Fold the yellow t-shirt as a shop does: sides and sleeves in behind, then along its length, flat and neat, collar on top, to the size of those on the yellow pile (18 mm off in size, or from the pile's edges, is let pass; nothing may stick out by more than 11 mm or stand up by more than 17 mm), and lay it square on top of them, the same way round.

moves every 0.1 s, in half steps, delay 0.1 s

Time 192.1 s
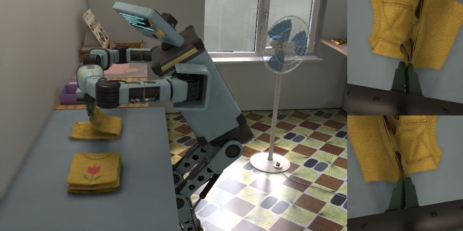C524 R400683707500600491400499494003e427639784 L402683672499600509600500507004e438629599

R472504501502498488500 L474506501500500488500
R472504501502500488500 L476506503502502488500
R474506499500500488500 L476506501502502488500
R474508501500500486500 L476508501502500488500
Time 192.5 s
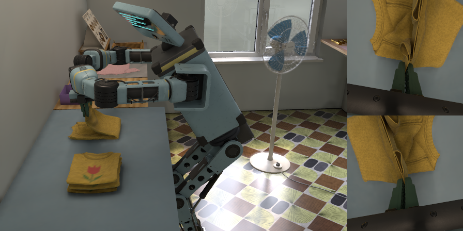C524 R394684707509599492401508493003e425639780 L396684672508599509599491506004e436630603

R476512501502500488500 L476512501500500490500
R476516499502500492500 L478516501500502492500
R478520499502500494500 L480520498500500492500
R480522500500500494500 L482522498500500494500
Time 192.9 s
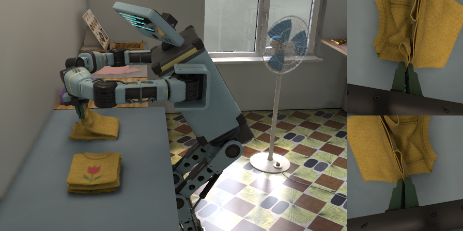C524 R388687706517598493402517493003e424641774 L391687672516598510599484505004e434633609

R484524500500500496500 L484524500500500496500
R486526500500500496500 L486526500500500496500
R486526500500500496500 L488526500500500494500
R486526500500500494500 L488526500500500494500
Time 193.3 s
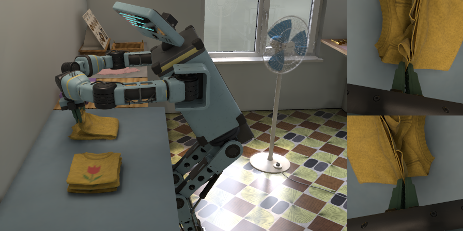C524 R385692707521598493402520493003e424643770 L388692672520598510598480506004e433636613

R486526498502500494500 L488526500500500494500
R488528498502500496500 L488526498502500496500
R488528500500500496500 L488528498502500496500
R488528500 L488528500
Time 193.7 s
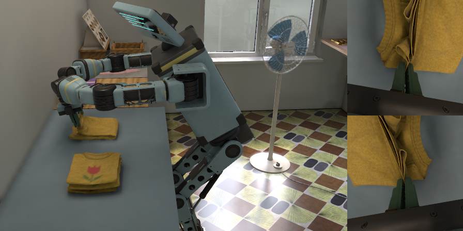C524 R382698706525597493403524493003e424645766 L386698672524597511597476505004e432639618

R488526498500500498500 L488528502500500498500
R488526498500500498500 L488528500500500498500
R490526498500500498500 L490526498500502498500
R492522500500500498500 L492522498500502498500
